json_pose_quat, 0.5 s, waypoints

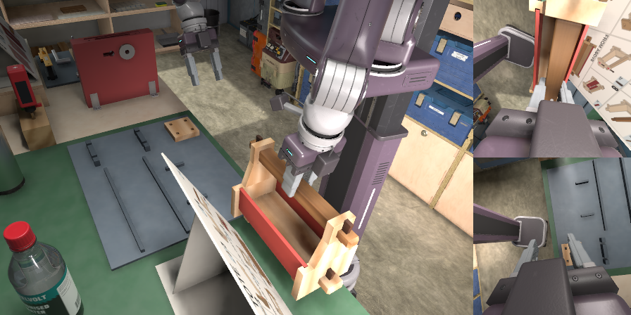R 384 -59 202, -12 49 -86, 97 24 0, 60. L 327 392 206, 4 -17 -98, 98 22 0, 27. Camera 594 810 656, -26 -73 -63, -95 30 4
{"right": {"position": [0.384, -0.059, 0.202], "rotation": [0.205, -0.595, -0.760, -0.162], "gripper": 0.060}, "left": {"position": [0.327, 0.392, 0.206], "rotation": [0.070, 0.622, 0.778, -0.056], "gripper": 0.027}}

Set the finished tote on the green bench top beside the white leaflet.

{"right": {"position": [0.384, -0.059, 0.201]}, "left": {"position": [0.294, 0.530, 0.207], "rotation": [0.066, 0.629, 0.773, -0.053], "gripper": 0.000}}
